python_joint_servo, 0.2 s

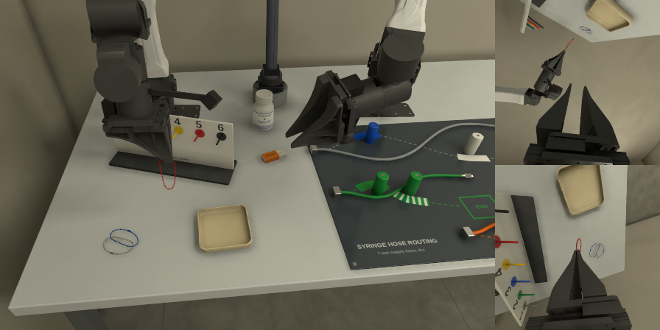R joints 6 9 91 69 91 96, 415 -218 142, 19 1 -98, 98 1 19, 2. L joints 23 6 117 -12 40 -3, 415 6 181, 24 -94 -22, 93 29 -22, 22. Camera 902 -90 566, -74 2 -67, 2 100 1
right.servo_j([0.112, 0.154, 1.595, 1.206, 1.583, 1.670])
right.gripper.move(0.002)
left.servo_j([0.407, 0.101, 2.036, -0.208, 0.690, -0.058])
left.gripper.move(0.022)

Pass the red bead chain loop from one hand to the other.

right.servo_j([0.175, 0.091, 1.564, 1.247, 1.615, 1.776])
right.gripper.move(0.000)
left.servo_j([0.482, 0.214, 2.034, -0.454, 0.679, 0.001])
